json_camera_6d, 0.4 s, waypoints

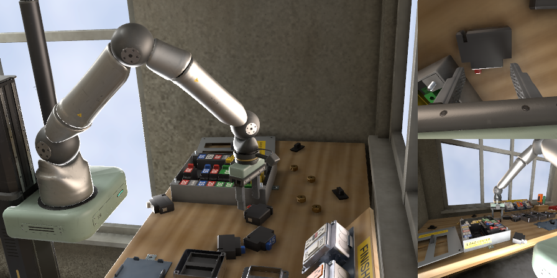R 112 170 1365, 7 93 36, -60 33 -73, 64. Camera 703, -7 -93 -36
{"arm": {"position": [0.112, 0.170, 1.365], "rotation": [0.799, 0.160, -0.580, -0.597, 0.330, -0.731], "gripper": 0.064}}

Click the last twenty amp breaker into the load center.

{"arm": {"position": [0.114, 0.202, 1.379], "rotation": [0.804, 0.154, -0.575, -0.590, 0.324, -0.739], "gripper": 0.064}}
